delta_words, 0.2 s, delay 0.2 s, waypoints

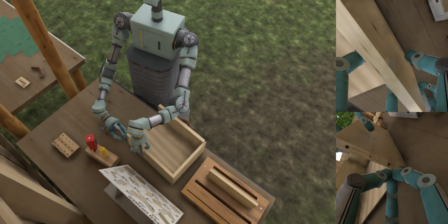R -242 1337 633, 71 17 -68, -13 99 11, 1, tips 0 -7 145, 7 4 146, -8 5 146. L -135 1281 543, 0 100 0, -68 0 -73, 46, tips 0 30 147, 27 -16 146, -27 -16 147. Base. Camera 2141, 2 86 52, 100 -2 0

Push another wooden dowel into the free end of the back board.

R right 1 cw 1 close 1t499506497i490496494m511495494 L down 52 tipaway 0 close 33t500484500i484509500m514509500
